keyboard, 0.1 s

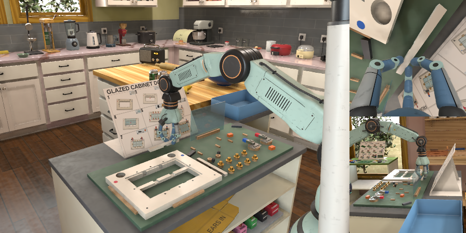R -16 531 1123, 0 100 1, -61 -1 79, 16, tips 0 -19 146, 12 9 144, -11 9 145. Base. Camera 586, 0 35 94, 100 0 0

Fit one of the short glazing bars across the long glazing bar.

> a1 r5 s11 e4 x14
